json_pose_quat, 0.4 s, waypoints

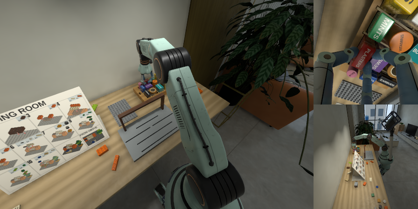R 622 -171 1026, 5 -1 -100, -100 3 -5, 24, tips 0 -23 147, 14 12 144, -14 12 144. Base. Head -36 49. Camera 35 164 1529, 53 -39 -75, -59 -80 0
{"arm": {"position": [0.622, -0.171, 1.026], "rotation": [0.016, -0.697, 0.717, -0.022], "gripper": 0.024, "thumb": [0.000, -0.023, 0.147], "index": [0.014, 0.012, 0.144], "middle": [-0.014, 0.012, 0.144]}, "base": [0.000, 0.000, 0.000], "head": [-0.636, 0.850]}

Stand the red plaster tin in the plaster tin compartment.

{"arm": {"position": [0.622, -0.171, 1.024], "gripper": 0.045, "thumb": [0.000, -0.030, 0.147], "index": [0.027, 0.016, 0.147], "middle": [-0.028, 0.016, 0.147]}, "head": [-0.635, 0.850]}
